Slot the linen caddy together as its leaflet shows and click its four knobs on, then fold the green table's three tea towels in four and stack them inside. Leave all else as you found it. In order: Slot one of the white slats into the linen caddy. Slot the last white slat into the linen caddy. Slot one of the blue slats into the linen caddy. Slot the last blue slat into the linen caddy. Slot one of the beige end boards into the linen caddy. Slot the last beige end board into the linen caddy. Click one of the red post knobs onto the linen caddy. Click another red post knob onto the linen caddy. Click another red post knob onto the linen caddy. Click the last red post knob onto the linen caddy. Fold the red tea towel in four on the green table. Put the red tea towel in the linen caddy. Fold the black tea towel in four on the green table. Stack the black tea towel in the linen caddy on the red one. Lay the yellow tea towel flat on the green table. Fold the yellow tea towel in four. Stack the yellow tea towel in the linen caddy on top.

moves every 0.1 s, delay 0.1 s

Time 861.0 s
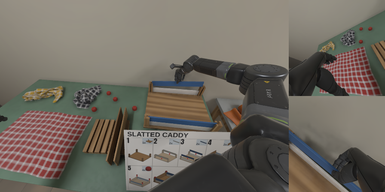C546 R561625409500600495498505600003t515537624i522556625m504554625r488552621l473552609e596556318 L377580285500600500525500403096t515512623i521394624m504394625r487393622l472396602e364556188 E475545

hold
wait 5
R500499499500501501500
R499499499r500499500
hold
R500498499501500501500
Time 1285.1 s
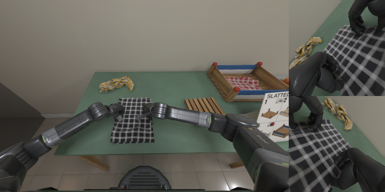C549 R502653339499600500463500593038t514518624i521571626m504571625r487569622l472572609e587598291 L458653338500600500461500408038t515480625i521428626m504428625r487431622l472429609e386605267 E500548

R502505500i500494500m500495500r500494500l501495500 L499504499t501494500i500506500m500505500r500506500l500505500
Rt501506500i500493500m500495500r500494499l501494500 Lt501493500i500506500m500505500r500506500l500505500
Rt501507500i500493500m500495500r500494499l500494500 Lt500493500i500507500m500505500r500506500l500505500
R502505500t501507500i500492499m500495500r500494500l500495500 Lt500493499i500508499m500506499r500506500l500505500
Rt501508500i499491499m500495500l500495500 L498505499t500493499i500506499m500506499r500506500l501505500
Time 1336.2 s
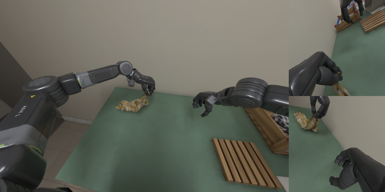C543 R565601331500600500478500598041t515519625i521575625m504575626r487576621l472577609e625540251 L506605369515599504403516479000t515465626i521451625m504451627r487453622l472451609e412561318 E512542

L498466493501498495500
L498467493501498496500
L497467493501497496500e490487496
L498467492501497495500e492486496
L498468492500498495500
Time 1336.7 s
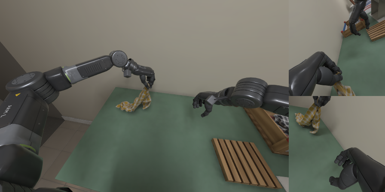C543 R565601331500600500478500598041t515519625i521575625m504575626r487576621l472577609e625540251 L505590366522597506406523476000t515465626i521451625m504451627r487453622l472451609e406556316 E512542

L498468492501498495500
L498468493501497496500
L498467493501497495500
L498467492502498495500
L498467491502498495500e492490494
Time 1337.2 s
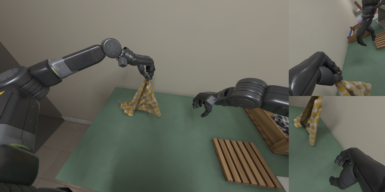C543 R565602331500600500478500598041t515519625i521575625m504575626r487576621l472577609e625541251 L505572362531595509410533471000t515465626i521451625m504451627r487453622l472451609e402551314 E512542

L498467492502497495500e493487494
L498468492502497495500
L498468491503498495500
L498467491503498494500
L498468491502498494500
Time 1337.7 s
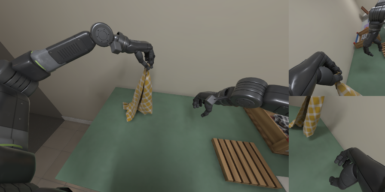C543 R565601331500600500478500598041t515519625i521575625m504575626r487576621l472577609e625540251 L504555359539591515415542469000t515465626i521451625m504451627r487453622l472451609e399545311 E512542

L498467491502497495500
L498468491502497495500e497487495
L498467491502498495500
L497469491502498495500
L498469491502497495500
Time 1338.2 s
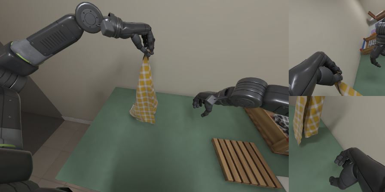C543 R565601331500600500478500598041t515519625i521575625m504575626r487576621l472577609e625540251 L504538355547586520421551467000t515465626i521451625m504451626r487453622l472451609e396540308 E512542

L498467490503497494500
L498468490503498495500
L498469490502498495500
L499471490502498495500e499488495
L499473491502498496500
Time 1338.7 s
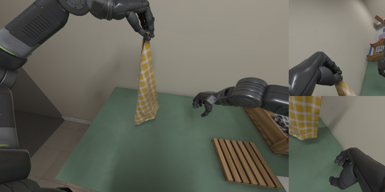C543 R565601331500600500478500598041t515519625i521575625m504575626r487576621l472577609e625540251 L503522351554580526428560465000t515465626i521451625m504451626r487453622l472451609e395535306 E512542

L498479493501498497500
L499485495501499497500
L499492497
hold
hold
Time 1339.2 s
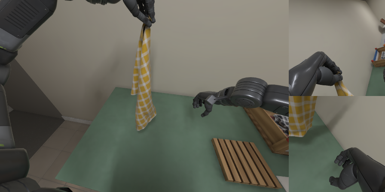C543 R565601331500600500478500598041t515519625i521575625m504575626r487576621l472577609e625540251 L503512348558577529432564465000t515465626i521451625m504451626r487453622l472451609e395532305 E512542

hold
hold
hold
hold
L500499498
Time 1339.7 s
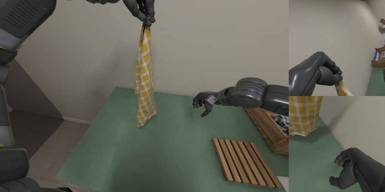C543 R565601331500600500478500598041t515519625i521575625m504575626r487576621l472577609e625540251 L503512348558577529432564465000t515465626i521451625m504451626r487453622l472451609e395532305 E512542

hold
hold
hold
hold
hold
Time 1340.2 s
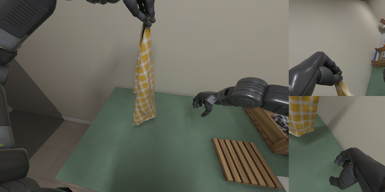C543 R565601331500600500478500598041t515519625i521575625m504575626r487576621l472577609e625540251 L503512348558577529432564465000t515465626i521451625m504451626r487453622l472451609e395532305 E512542

hold
hold
hold
hold
hold
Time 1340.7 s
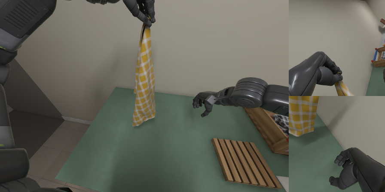C543 R565601331500600500478500598041t515519625i521575625m504575626r487576621l472577609e625540251 L503512348558577529432564465000t515465626i521451625m504451626r487453622l472451609e395532305 E512542

hold
hold
hold
hold
hold
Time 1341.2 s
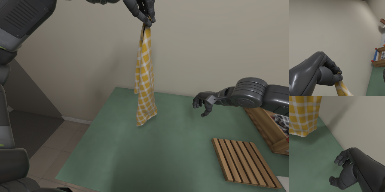C543 R565601331500600500478500598041t515519625i521575625m504575626r487576621l472577609e625540251 L503512348558577529432564465000t515465626i521451625m504451626r487453622l472451609e395532305 E512542

hold
hold
hold
hold
hold
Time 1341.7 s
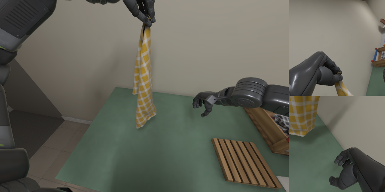C543 R565601331500600500478500598041t515519625i521575625m504575626r487576621l472577609e625540251 L503512348558577529432564465000t515465626i521451625m504451626r487453622l472451609e395532305 E512542

hold
hold
hold
hold
hold
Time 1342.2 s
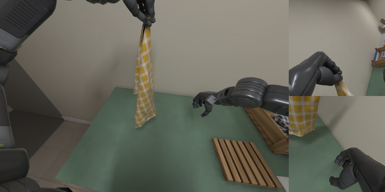C543 R565601331500600500478500598041t515519625i521575625m504575626r487576621l472577609e625540251 L503512348558577529432564465000t515465626i521451625m504451626r487453622l472451609e395532305 E512542

hold
hold
hold
hold
hold
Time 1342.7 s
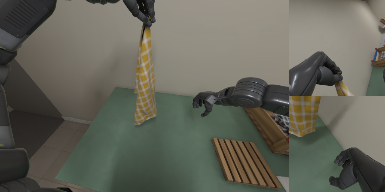C543 R565601331500600500478500598041t515519625i521575625m504575626r487576621l472577609e625540251 L503512348558577529432564465000t515465626i521451625m504451626r487453622l472451609e395532305 E512542

hold
hold
hold
hold
hold
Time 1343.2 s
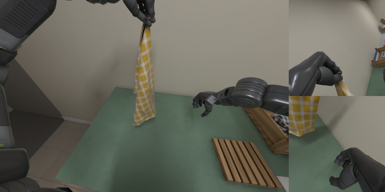C543 R565601331500600500478500598041t515519625i521575625m504575626r487576621l472577609e625540251 L503512348558577529432564465000t515465626i521451625m504451626r487453622l472451609e395532305 E512542

hold
hold
hold
hold
hold
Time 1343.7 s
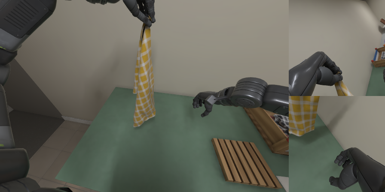C543 R565601331500600500478500598041t515519625i521575625m504575626r487576621l472577609e625540251 L503512348558577529432564465000t515465626i521451625m504451626r487453622l472451609e395532305 E512542

hold
hold
hold
hold
hold
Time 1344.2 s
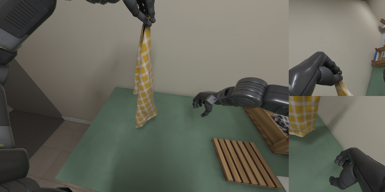C543 R565601331500600500478500598041t515519625i521575625m504575626r487576621l472577609e625540251 L503512348558577529432564465000t515465626i521451625m504451626r487453622l472451609e395532305 E512542

hold
hold
hold
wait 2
R499499500500500501500 L499499497500501500500
R499500501499499502500 L499499496500503500500
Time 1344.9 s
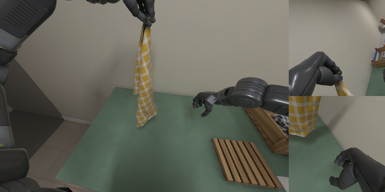C543 R565601331500600500478500598041t515519625i521575625m504575626r487576621l472577609e625540251 L503512348558577529432564465000t515465626i521451625m504451626r487453622l472451609e395532305 E512542

R498500502498498503500 L499499496500505501500
R497500503498498504500 L499499496500507501500
R497501503498498504500 L499499495500508501500
R496501503498498505500 L499499494500509500500
R496501503497497505500 L499500494500509500500
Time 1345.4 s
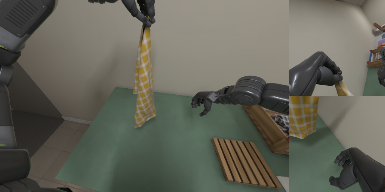C543 R564602332495600497476502597041t515519625i521575625m504575626r487576621l472577609e625541252 L502512346559577523428563472000t515465626i521451625m504451626r487453622l472451609e396534306 E512542

R496501503497497505500 L498499494500509501500
R497501504498498505500 L498499494500510501500
R497501504498498505500 L499499495500510501500
R496501504497497505500 L499499495500509501500
R496501504497497506500t500499500i500501500l500501500 L499499494500509500500e505502504
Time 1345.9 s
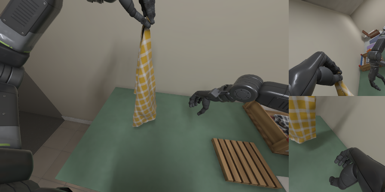C543 R562603335486599492471504596041t515519625i521575625m504575626r487576621l472577609e624543254 L502513344561578512423563485000t515465626i521451625m504451626r487453622l472451609e398537309 E512542

R496501504498498506500 L499499494500510500500
R496502503498498505500 L499499494501510501500
R497501504498497505500 L499499494501509501500
R497501504497497505500 L499500494500509501500
R496502504497498505500 L499499494500510501500
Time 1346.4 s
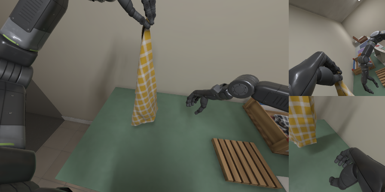C543 R559604337477596486466505594042t515518624i521576625m504575626r487576621l472578609e624546257 L501512341562579503421562499000t515465626i521451625m504451626r487453622l472451609e402539311 E512542

R496502504497498505500 L499499494500510501500
R497501503498498505500 L499499494500509500500
R496501503498497505500m500501500r501501500 L499499494500509500500
R496501503497497505500 L498499494500510501500
R496502504497497506500r500501500 L499499494500510501500
